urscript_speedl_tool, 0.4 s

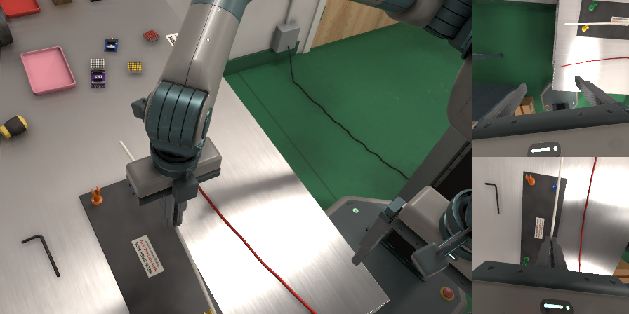R -12 688 390, 0 100 0, 87 0 50, 5. L 302 562 230, 0 100 0, -67 0 74, 128. Camera 804, 11 79 61, 99 -14 0

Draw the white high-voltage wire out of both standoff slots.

speedl(in_tool([0.001, 0.124, 0.075, 0.01, 0.00, 0.00]), a=5) # right
rq_move(255) # right
speedl(in_tool([-0.001, -0.001, -0.001, 0.00, 0.00, 0.00]), a=5) # left
rq_move(0) # left
